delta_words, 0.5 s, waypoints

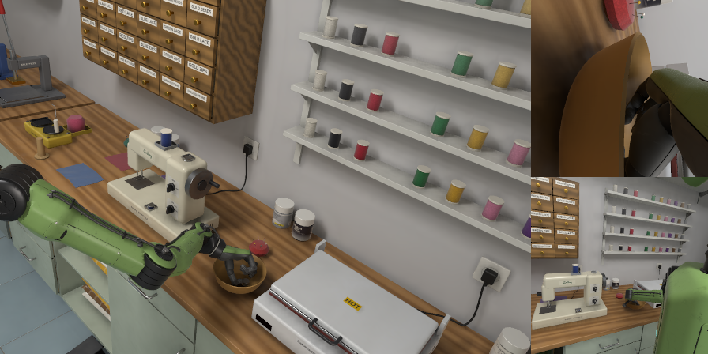R 71 961 1024, 49 71 -50, 76 -7 65, 14, tips 17 26 107, 17 67 108, 6 43 74, -10 40 66. Camera 984, 7 49 87, 99 -13 0

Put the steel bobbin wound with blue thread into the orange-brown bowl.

R left 18 up 40 away 13 tipnear 2 cw 2 tipright 2 open 1t501500500i500501500m500500499r500500500
